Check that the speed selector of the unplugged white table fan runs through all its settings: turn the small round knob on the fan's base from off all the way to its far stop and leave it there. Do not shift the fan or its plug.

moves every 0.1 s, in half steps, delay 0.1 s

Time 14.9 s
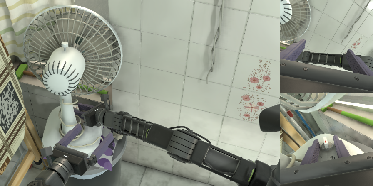C548 R436865557426539556565518574038e536799463 L467785467550507586584475453110e493743363

hold
hold
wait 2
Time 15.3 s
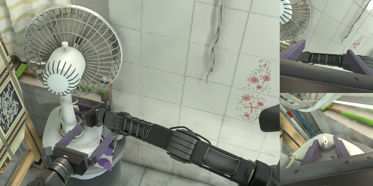C548 R436865557426538556565518574038e536799463 L467785467550507586584475453110e493743363

hold
R501500498500488503500
R501498498501476506500
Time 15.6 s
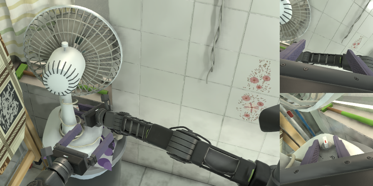C548 R435865556425538555564518575038e536799463 L467785467550507586584475453110e493743363

R503498500501470506500
R500498497499464507500
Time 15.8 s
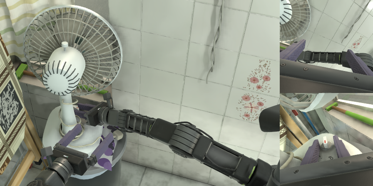C548 R436865556420536547556519581038e538798468 L467785467550507586584475453110e493743363

R500498497500462510500
R501498498501462508486
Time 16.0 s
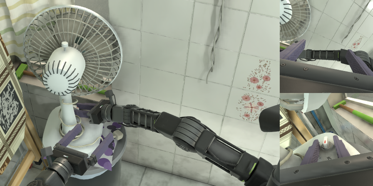C548 R435865556413534536544520588038e541799475 L467785467550507586584475453110e493743363

R502496497501466508500
R504498498499472507500
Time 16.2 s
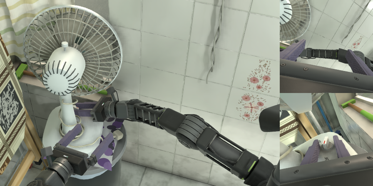C548 R435865556408531524531521593038e545803481 L467785467550507586584475453110e493743363

R504498498500484503500
hold
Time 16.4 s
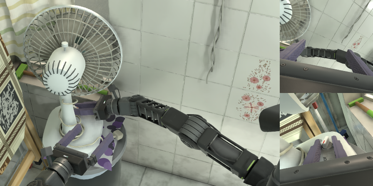C548 R435865556405529515521522595030e548809485 L467785467550507586584475453110e493743363

hold
R503498500502500501490
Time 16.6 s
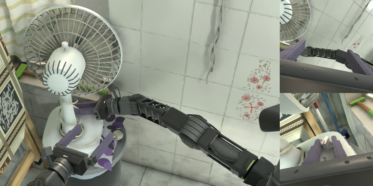C548 R435865556405529514521522595030e548810486 L467785467550507586584475453110e493743363

R503498500500500500490
R502498501500502500490
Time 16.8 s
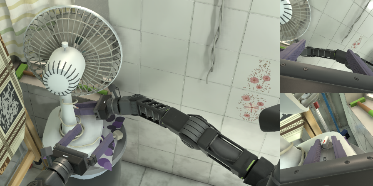C548 R435865556405529514521522595030e548811486 L467785467550507586584475453110e493743363

R503498502500514497500e480474477
R503498502499528494500
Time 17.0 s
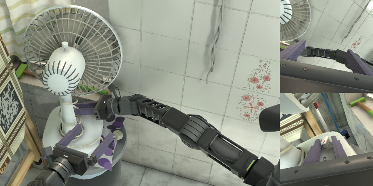C548 R435865556406529515522522595030e548811486 L467785468550507586584475453110e493743363

R503498502501534493500
R503498502500536490500
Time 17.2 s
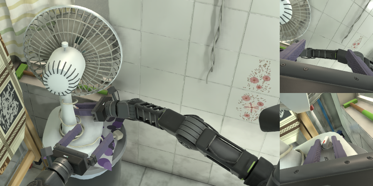C548 R435865556409531527534521591030e545805481 L467785467550507586584475453110e493743363

R503500502500536490500
R503500502499534492500
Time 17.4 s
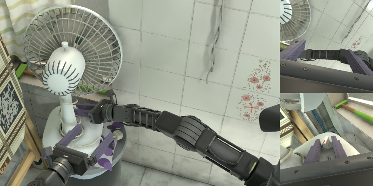C548 R436865556415535539548520585030e542799476 L467785467550507586584475453110e493743363

R504500501501528493500
R504500501499522494510e476510456
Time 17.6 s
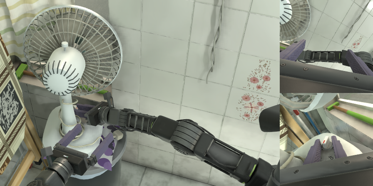C548 R436865556422537550559519579030e539797470 L467785467550507586584475453110e493743363

R502500501500512497508
hold
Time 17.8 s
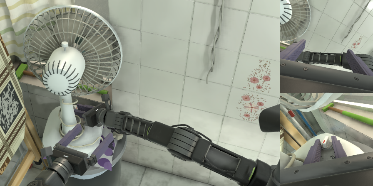C548 R436865556426538555565518574030e537798465 L467785467550507586584475453110e493743363

hold
R501498498
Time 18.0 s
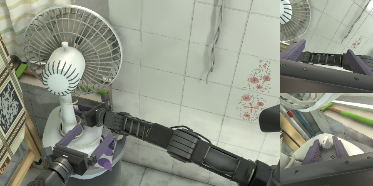C548 R436865557426538556565518574039e536798464 L467785468550507586584475453110e493743363

hold
hold
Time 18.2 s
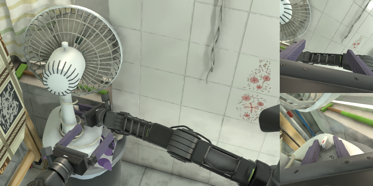C548 R436865557426538556565518574038e536798464 L467785467550507586584475453110e493743363

R500498500
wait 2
R501498498502488501500
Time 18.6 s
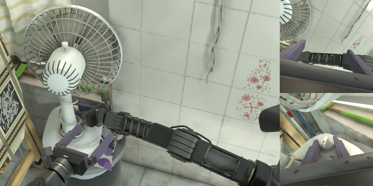C548 R436865557426538555565518574038e536798464 L467785467550507586584475453110e493743363

R500496497502476504500
R498496499499470507500
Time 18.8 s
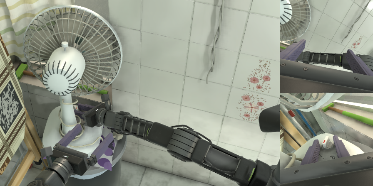C548 R436865556424538553562518576038e537798466 L467785467550507586584475453110e493743363

R497496498500464510500
R500496497501462508500e529532558
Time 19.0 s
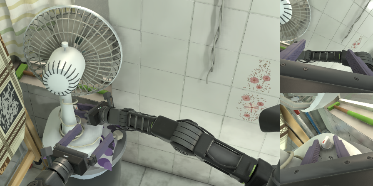C548 R435865556418536544553519583038e540797472 L467785467550507586584475453110e493743363

R502496497501462508486
R502496497499466507500
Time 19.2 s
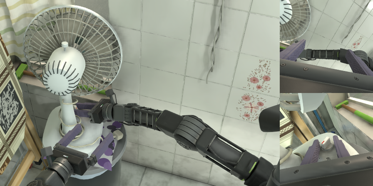C548 R435865556411533533540520589038e543800478 L467785467550507586584475453110e493743363

R504498498499472507500
R502498497
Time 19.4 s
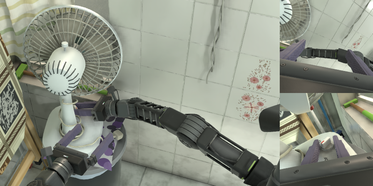C548 R435865556407531521528521594033e546806483 L467785467550507586584475453110e493743363

hold
R503498500500498500500
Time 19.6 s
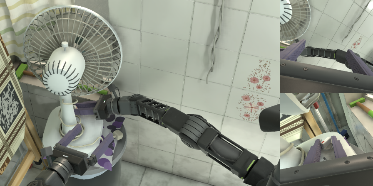C548 R435865556405529514521521595030e548810486 L467785468550507586584475453110e493743363

R503498500500498500490
R503498500500500500490
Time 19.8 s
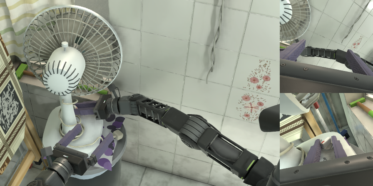C548 R435865556405529514520521596030e548811486 L467785467550507586584475453110e493743363

R503498500500504500490
R502498501500516497500
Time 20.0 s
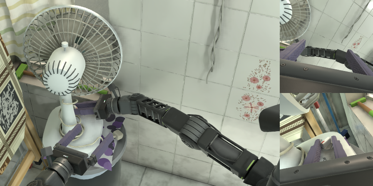C548 R435865556405529513520521596030e549811486 L467785467550507586584475453110e493743363

R503498502499528494500
R503498502499536492500e471442452
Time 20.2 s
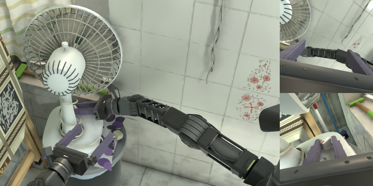C548 R435865556406530518525521594030e547807484 L467785467550507586584475453110e493743363

R503498502499536492500
R503498502499536492500
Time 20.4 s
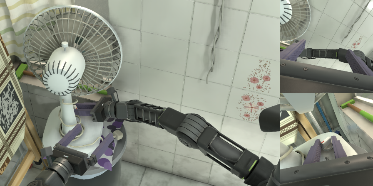C548 R435865556411533531539521590030e544801479 L467785467550507586584475453110e493743363

R504500501499534492500
R504502501501528493500e470504444
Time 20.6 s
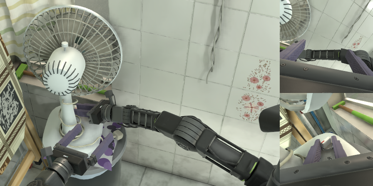C548 R435865556417535543552520583030e541797473 L467785467550507586584475453110e493743363

R503500500501520496510e474514449
R503498500500510497508
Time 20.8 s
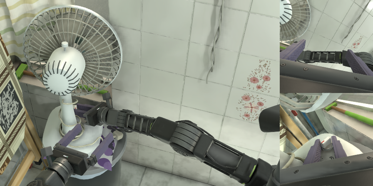C548 R436865556423538552561518577030e538797467 L467785467550507586584475453110e493743363

hold
hold
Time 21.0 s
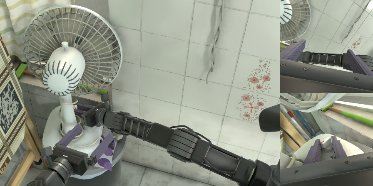C548 R436865556426538556565518574030e536798464 L467785467550507586584475453110e493743363

hold
hold
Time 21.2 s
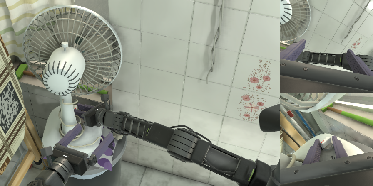C548 R436865557426539556565518574037e536798464 L467785468550507586584475453110e493743363

hold
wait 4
R500496500
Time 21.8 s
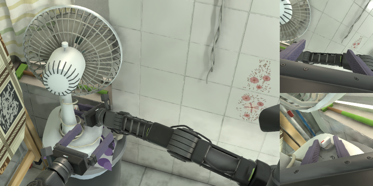C548 R436865556426539555565518574038e536798464 L467785467550507586584475453110e493743363

hold
R501498498
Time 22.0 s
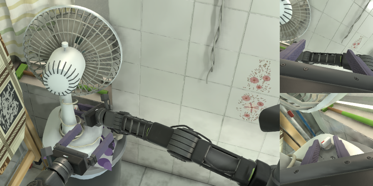C548 R436865556426539555565518574038e536798464 L467785467550507586584475453110e493743363

R501498498
R501498498500498500500
R503498500500490503500
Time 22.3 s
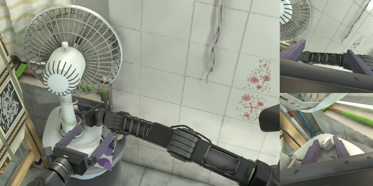C548 R436865556426539555565518574038e536798464 L467785467550507586584475453110e493743363

R503498500501478506500e514502534
R500498497501470508500
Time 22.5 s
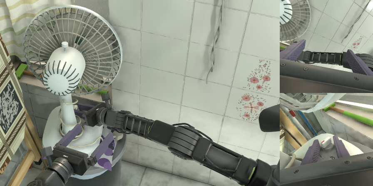C548 R436865556423537551560518578038e537797466 L467785467550507586584475453110e493743363

R498498496501464508500
R500496497501462508500
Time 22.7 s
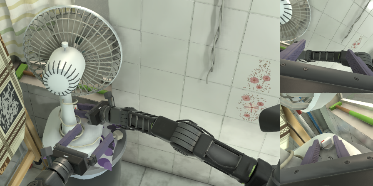C548 R435865556416535542550520584038e539798470 L467785467550507586584475453110e493743363

R501496498501464508486
R501498498501468508500
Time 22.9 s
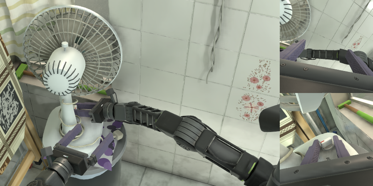C548 R435865556410532529537520591038e542801477 L467785467550507586584475453110e493743363

R502498497499472507500
R504498498499484504500
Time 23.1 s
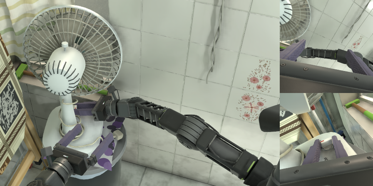C548 R435865556406530519526521594031e546806482 L467785467550507586584475453110e493743363

hold
R503498500500500500500
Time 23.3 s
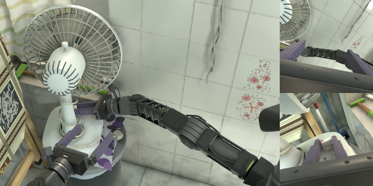C548 R435865556405529514521521595031e548811485 L467785467550507586584475453110e493743363

R503498500500500500490
hold
